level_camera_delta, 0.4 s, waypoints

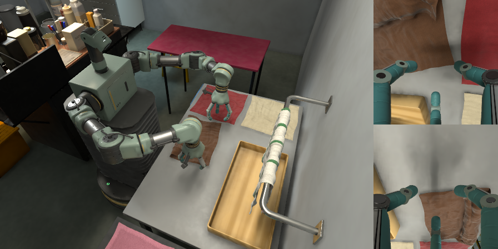R -1 900 621, 6 99 12, -59 -6 80, 70, tips 0 -43 147, 37 22 147, -37 22 146. L 124 901 896, -8 98 -19, 3 20 98, 70, tips 0 43 147, 37 -22 147, -37 -22 147. Base. Camera 1769, -3 73 68, 100 4 0

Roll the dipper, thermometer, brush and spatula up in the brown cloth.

R503503499500500501501t500500500i500500500m500500500 L503503498500500501501t500500500i500500500m500500500 B500500500
